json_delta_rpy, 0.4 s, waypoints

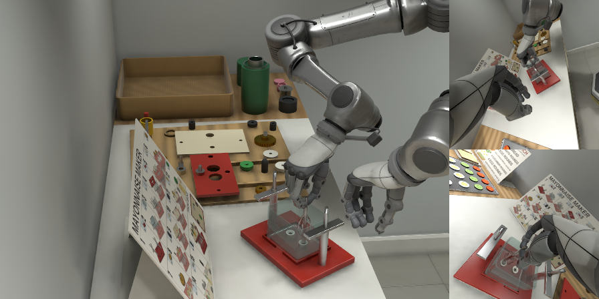R 604 -120 135, 6 -2 -100, 100 2 6, 0, tips 18 42 122, 23 60 124, 7 48 68, -11 47 60. L 653 116 248, 0 0 -100, -6 100 0, 14, tips 16 -35 134, 25 -66 135, 6 -66 135, -11 -66 131. Base. Camera 1401 765 925, -49 -72 -49, -83 56 0

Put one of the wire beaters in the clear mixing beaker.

{"right": {"position": {"x": -0.6, "y": -0.9, "z": -10.6}, "thumb": {"thumb_x": 0.7, "thumb_y": 13.2, "thumb_z": -5.4}, "index": {"index_x": -1.1, "index_y": -12.7, "index_z": -6.6}, "middle": {"middle_x": 0.0, "middle_y": -0.7, "middle_z": 0.5}, "ring": {"ring_x": 0.0, "ring_y": -0.7, "ring_z": 0.3}}, "left": {"rotation": {"roll": 0.1, "pitch": 0.0, "yaw": 0.0}, "thumb": {"thumb_x": -0.3, "thumb_y": -0.4, "thumb_z": 0.1}, "index": {"index_x": 0.1, "index_y": -0.1, "index_z": -0.2}, "middle": {"middle_x": 0.0, "middle_y": 0.2, "middle_z": 0.1}, "ring": {"ring_x": 0.0, "ring_y": 0.1, "ring_z": 0.0}}}
